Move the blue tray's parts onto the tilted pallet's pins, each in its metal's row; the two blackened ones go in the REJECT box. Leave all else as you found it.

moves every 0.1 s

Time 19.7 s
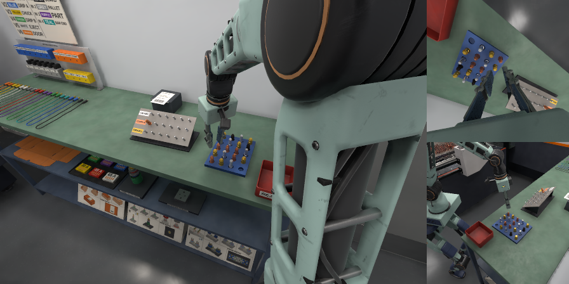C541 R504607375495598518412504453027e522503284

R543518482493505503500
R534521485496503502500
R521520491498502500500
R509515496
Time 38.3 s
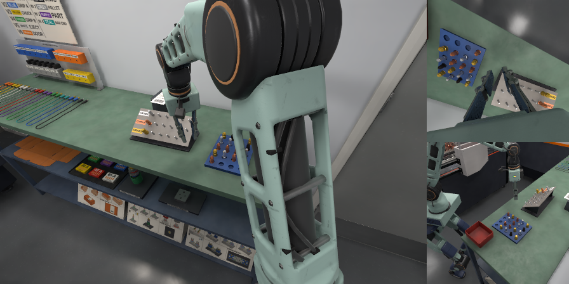C541 R481606381503599511406507466026e511509297

R549515487489504504500
R542520490492503503500
R532524492495502501500
R519522495
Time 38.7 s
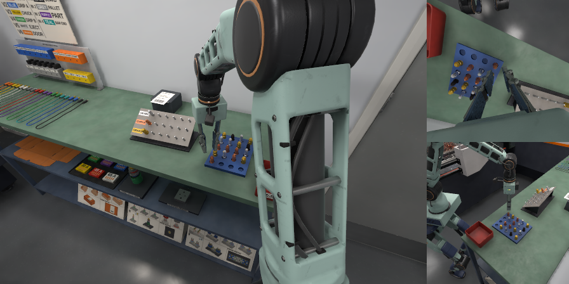C541 R498615377500600500405500469026e518509299

R508516498
R502508499
R501503500500500500500
hold
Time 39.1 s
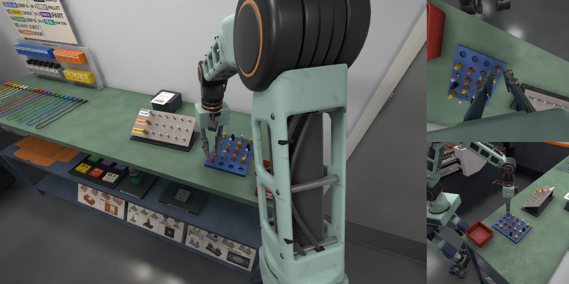C541 R499618377500600500405500469026e518509300

hold
hold
R500503501
R500508501
R501514500499500500500
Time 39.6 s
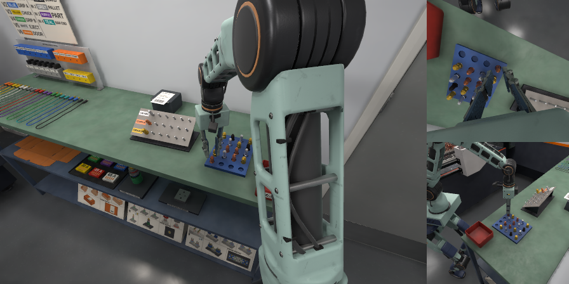C541 R499620377500600500405500469026e518510301

R501517500
R500517500
R500514500
R500510500
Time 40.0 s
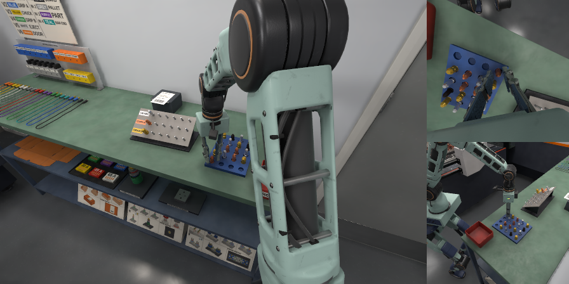C541 R499627377500600499405500469026e517511304

R500507500
R500504500
hold
hold
R500500500500500500473
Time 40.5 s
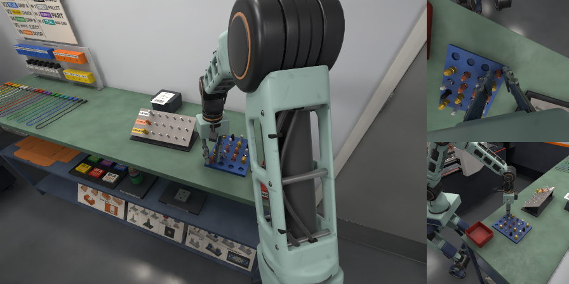C541 R499629377500600499405500469026e517512305

hold
hold
hold
hold
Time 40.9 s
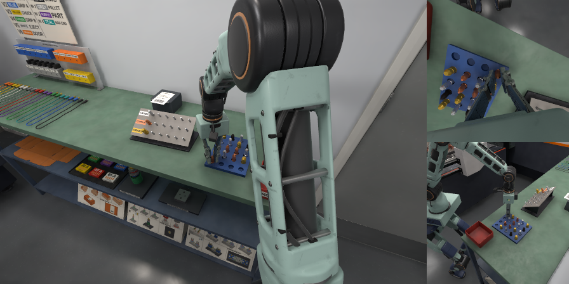C541 R499629377500600499405500469014e517512305

hold
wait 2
R500492500
R500483500
R500470500
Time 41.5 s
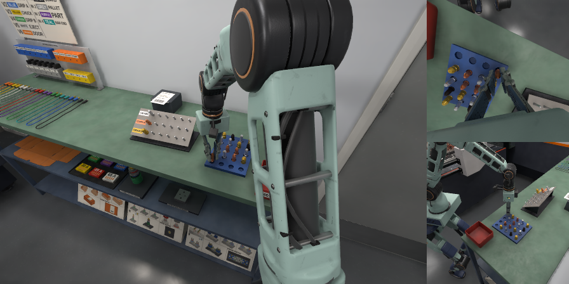C541 R499624377500600500405500469014e517511303

R498461500
R490454503502499499500
R481455508505497498500
R469463513507495496500
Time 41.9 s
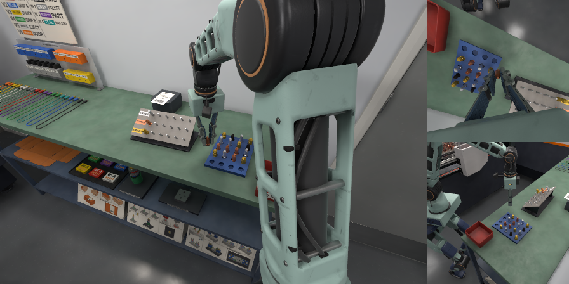C541 R494605379502600505406503467014e518508297

R460472517509494495500
R454482519511493494500
R452489520512492494500
R450493521512492495500
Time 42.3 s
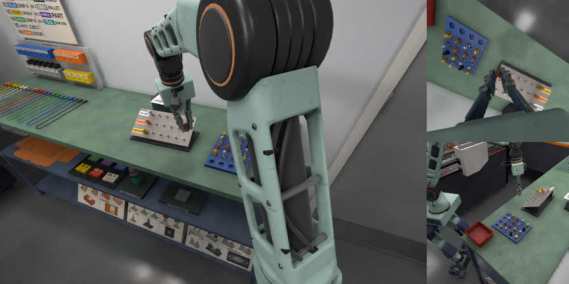C541 R476598386508598519410516459014e510510297

R450496521512493495500
R451499521512493495500e469513506
R451501522512492495500
R452504524512492495500
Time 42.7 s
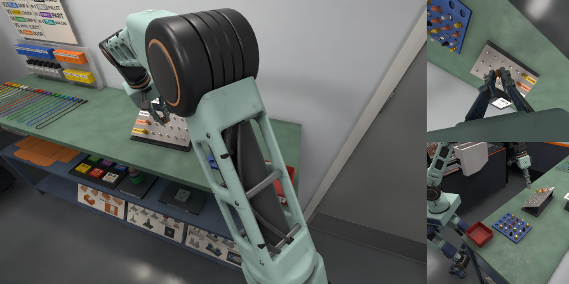C541 R452597397513591538418532453014e497516301

R455507525511493496500
R462512525509495497500
R472516523506496498500
R485517518
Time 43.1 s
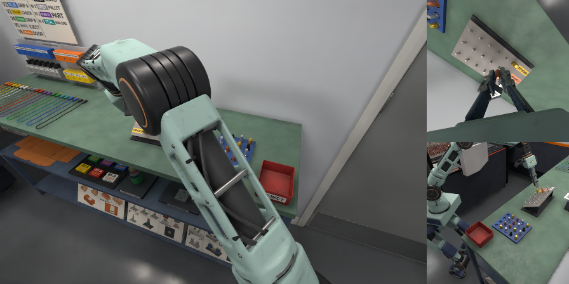C541 R437602406515586548423541451014e485526306

R495513512
R501507506501500501500
hold
hold
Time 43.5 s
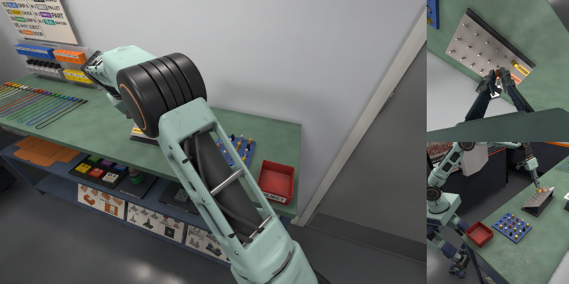C541 R437605409514586549422540451014e483529308

hold
hold
R501505503501500499500
R502510506
R502512506
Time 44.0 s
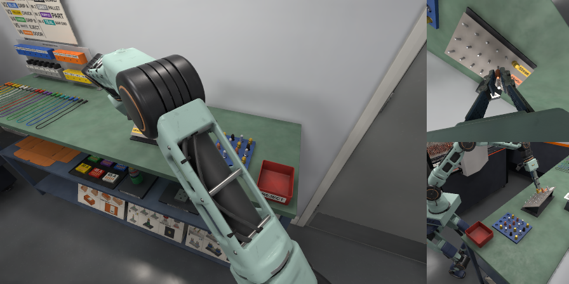C541 R437607410515585550423542452014e482530309

R502509506
R501508505
R501508504
R502509505
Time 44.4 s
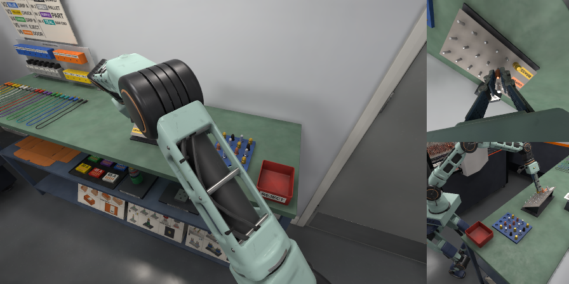C541 R438611412515585550423541452014e482532311

R503511507
R502510507
R501507504
R501503501
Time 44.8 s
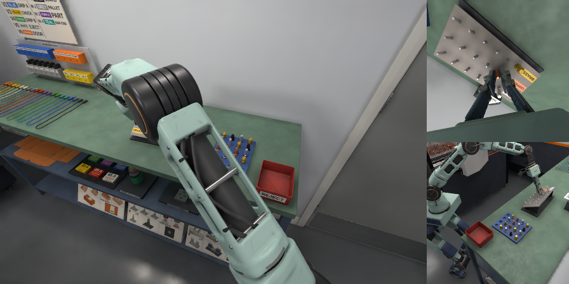C541 R439615415515585550423541452014e481534313

R500501500
R500500500
hold
R500500500500500500513
hold
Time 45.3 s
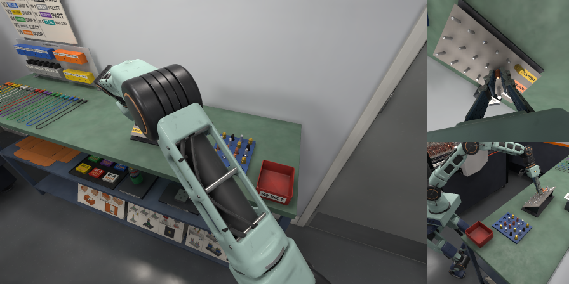C541 R439616415515585550423541452017e481534313

hold
hold
hold
hold
R499494496
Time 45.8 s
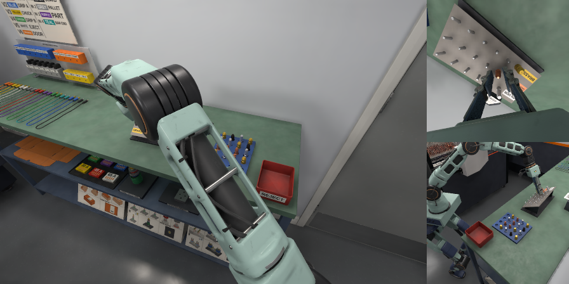C541 R439615415515585550423541452027e481534313

R498487492
R499476485
R504471480
R519474477498501501500
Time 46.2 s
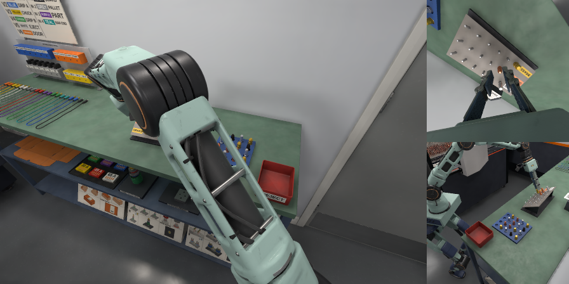C541 R440605408514585550423541452027e484528308

R535483476496502502500
R545492478494502502500
R548497480492503503500
R549500482490504503500
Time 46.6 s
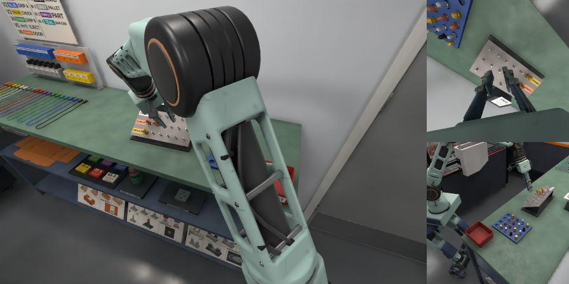C541 R459602398512590542419533451027e497515300

R550502483490504503500
R549503483490503503500
R549503484490503504500
R549504485490504504500
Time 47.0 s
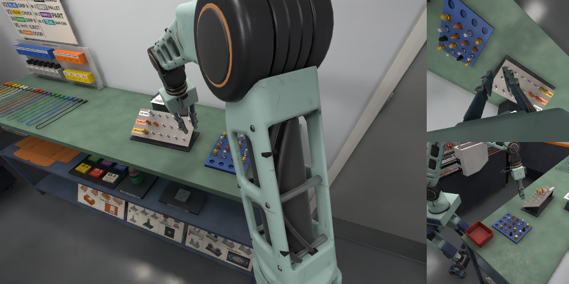C541 R481603391509596528415522451027e510509296

R550504484490504503500
R550503484490503503500
R549503484491503503500
R549506484491504503500
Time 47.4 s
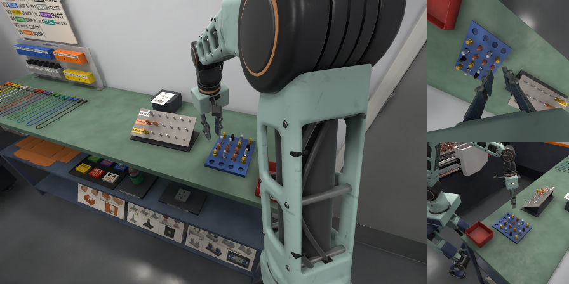C541 R502605384505599514412511453027e519506294

R549508483490504503500
R548511485491503503500
R546514486492502503500
R538519488495502502500
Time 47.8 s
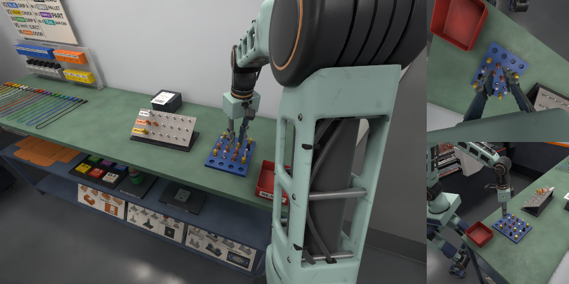C541 R523610378500600502410501456027e525506295

R529522490497501501500
R516520494
R508515498
R502508500
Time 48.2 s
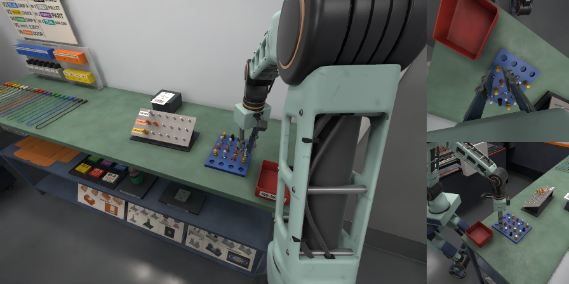C541 R529618376499600500410500456027e527507297

hold
hold
hold
hold
R501504499499501500500
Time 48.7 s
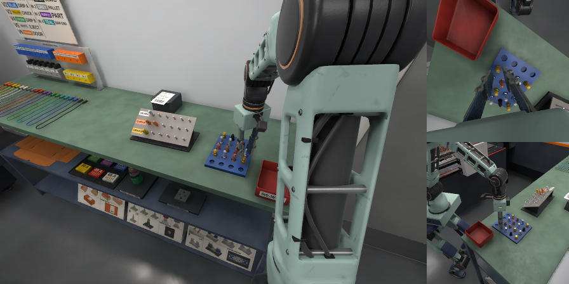C541 R529618376500600500410500457027e527507297

R501510499
R501515500
R500517500
R500516500
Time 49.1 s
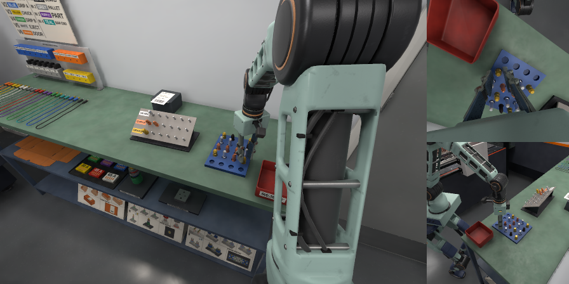C541 R530625375500600499410499457027e527509300

R500514500
R500510500
R500507500
R500504500
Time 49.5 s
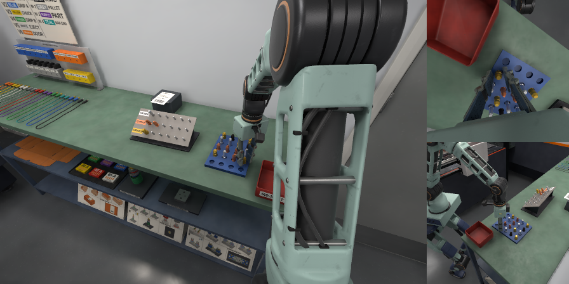C541 R530629375500600499410499457027e527510303

hold
hold
R500500500500500499473
hold
hold
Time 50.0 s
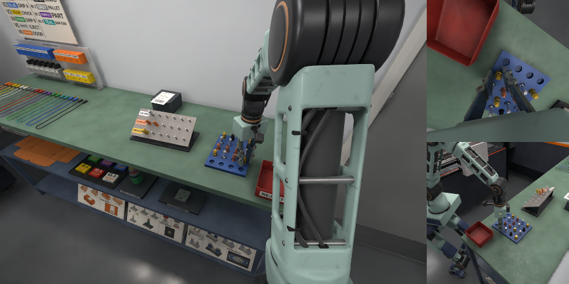C541 R530629375500600499410500457018e527510303

hold
hold
hold
R500493500
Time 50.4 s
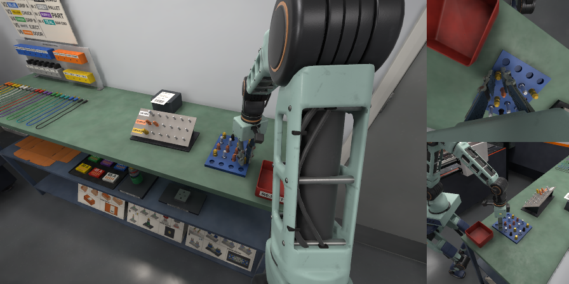C541 R530629375500600499410500457017e527510303

R500484500
R500471500
R499461500
R491455501501500500500
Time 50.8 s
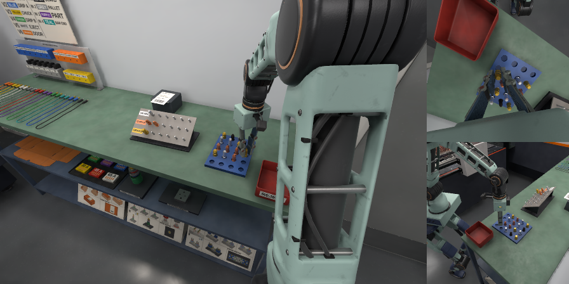C541 R529615375501600500410501457017e527507297

R480455503502499500500
R468463505504498498500
R459474507506498497500
R452482508507497497500
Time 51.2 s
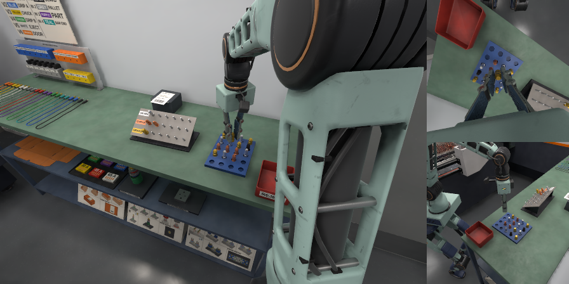C541 R514600378504600507411507455017e525504290

R450488508508497497500
R449493508508497497500
R448496508508497497500
R448498509508497497500
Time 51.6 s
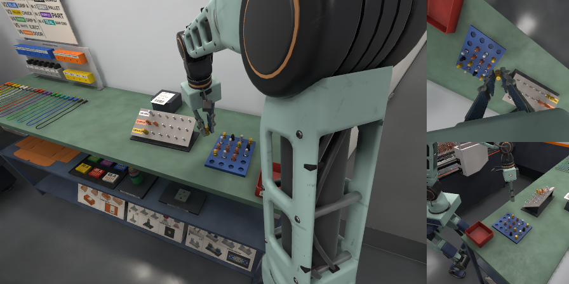C541 R492598381508598519414516453017e519505289

R449499509509497497500
R448498509509496497500
R448499508509496498500
R448499509509497497500
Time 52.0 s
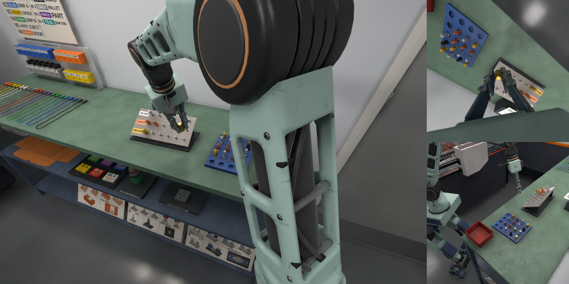C541 R469597385511594532417526451017e510507292

R449500510509497497500
R448502511509497497500
R450505512509497497500
R453510515508497498500
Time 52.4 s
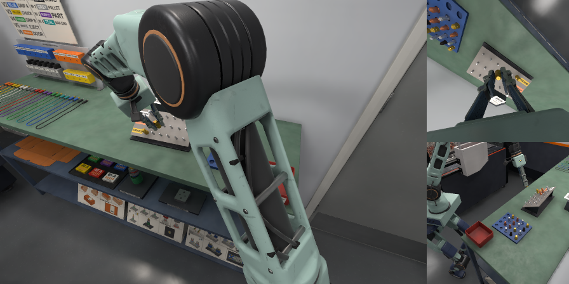C541 R447598390514589544420537452017e498513297

R457516519507497498500
R469523520505497499500
R480526519503498500500
R493521515
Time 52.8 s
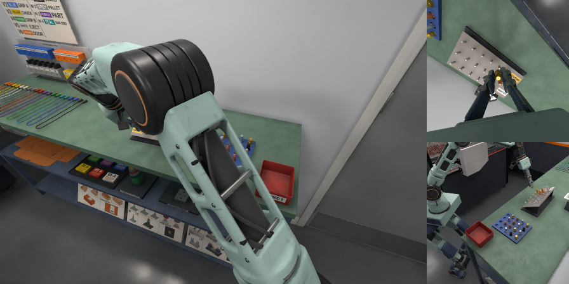C541 R435608398515586549423541452017e486523303

R499515510
R502507505
hold
hold
